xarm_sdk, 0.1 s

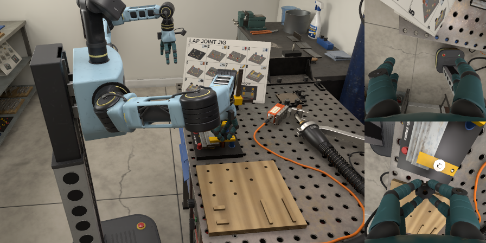R 445 -165 109, 0 -1 -100, 98 19 -1, 10, tips 19 -14 129, 19 12 129, -19 14 130, -19 -12 129. L 387 418 207, 0 0 -100, 0 -100 0, 112, tips 19 66 131, 19 -66 131, -19 -66 131, -19 66 131. Base. Camera 47 -1071 777, 22 82 -53, 96 -27 -1
right.set_servo_cartesian([445.5, -165.3, 108.6, -179.6, 0.6, 100.7])
right.set_gripper_position(79)
right.move_thumb(19.5, -14.1, 129.5)
right.move_index(18.6, 12.5, 128.9)
right.move_middle(-18.6, 14.5, 129.8)
right.move_ring(-18.6, -12.2, 129.1)
left.set_servo_cartesian([387.2, 417.5, 207.2, 180.0, 0.1, 0.0])
left.set_gripper_position(850)
left.move_thumb(18.6, 66.1, 131.1)
left.move_index(18.6, -66.1, 131.0)
left.move_middle(-18.6, -66.1, 131.0)
left.move_ring(-18.6, 66.1, 131.0)
base.move(0.0, 0.0, 0.0)

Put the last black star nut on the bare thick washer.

right.set_servo_cartesian([466.1, -121.5, 110.1, -179.8, 0.2, 126.2])
right.set_gripper_position(0)
right.move_thumb(18.6, -2.5, 124.8)
right.move_index(19.6, -1.9, 122.2)
right.move_middle(-17.6, -5.3, 120.9)
right.move_ring(-17.6, 2.4, 122.3)
left.set_servo_cartesian([387.3, 417.8, 207.1, 179.9, 0.1, 0.0])
base.move(-0.1, 0.0, 0.0)
